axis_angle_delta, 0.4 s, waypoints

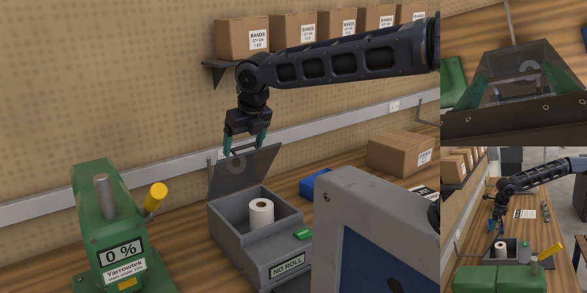R -20 858 1175, 0 37 -93, 100 1 0, 92. Camera -429 153 1508, 40 84 -37, 88 -46 -8

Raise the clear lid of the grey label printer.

position: 0.1 9.1 1.2; rotation: 1.00 -0.03 -0.01 6.7; gripper: 8.2
